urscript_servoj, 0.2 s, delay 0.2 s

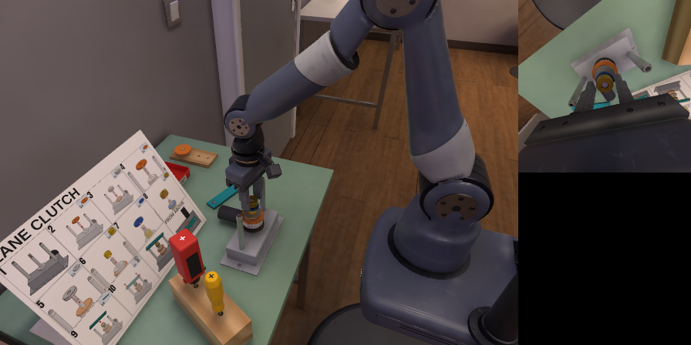R joints -6 31 100 0 50 -163, 453 39 949, -1 0 -100, 19 98 -1, 37. Torso joints 532. Base. Camera 181 584 1533, 32 -70 -64, -92 -40 -3
servoj([-0.0992, 0.5441, 1.7392, -0.0026, 0.8708, -2.8460])
rq_move(169)
set_torso([0.532])
set_base([0.000, 0.000, 0.0000])

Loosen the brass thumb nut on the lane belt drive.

servoj([-0.0955, 0.5438, 1.7395, 0.0033, 0.8715, -2.5321])
set_base([0.000, 0.000, -0.0003])
